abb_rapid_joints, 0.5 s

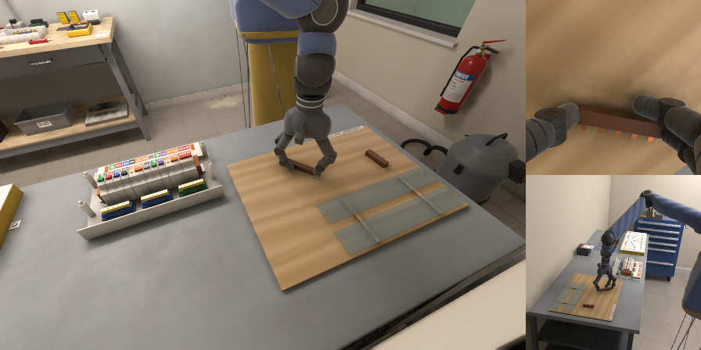R joints 104 16 -125 103 -58 5 -68, 719 -20 892, 1 -1 -100, -45 -89 0, 65, tips 0 -44 176, 15 28 175, -15 59 178. Torso joints 765. Base. Camera 1186 -134 1337, -70 1 -71, 5 100 -3
MoveAbsJ [103.6,16.5,-124.7,103.3,-57.8,5.2,-68.4], vmax, fine, tool0;
g_MoveTo 65.1;
Set_thumb [0.0,-44.3,175.9];
Set_index [15.2,27.6,175.2];
Set_middle [-15.2,59.0,177.9];
Set_torso [764.6];
Set_base [0.0,0.0,0.0];

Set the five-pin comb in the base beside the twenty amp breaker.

MoveAbsJ [107.8,17.7,-123.3,105.7,-59.5,8.4,-67.0], vmax, fine, tool0;
g_MoveTo 60.4;
Set_thumb [0.0,-43.3,176.3];
Set_index [15.2,41.4,177.8];
Set_middle [-15.2,43.1,177.9];
Set_base [0.0,-0.1,0.0];
